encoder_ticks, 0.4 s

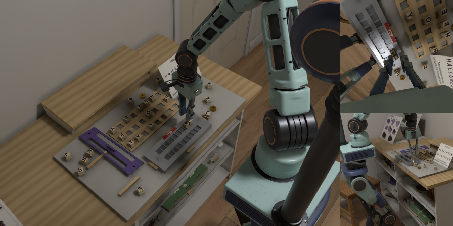R joints 40 33 36 126 -38 32 -55, 412 -59 92, 1 0 -100, 98 -19 1, 24. Torso joints 392. Base. Camera -126 626 1095, 44 -49 -76, -76 -65 -2
2506,2424,2461,3479,1620,2410,1424,24,392,0,0,2048

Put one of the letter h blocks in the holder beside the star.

2470,2442,2359,3375,1746,2442,1683,24,392,0,0,2048
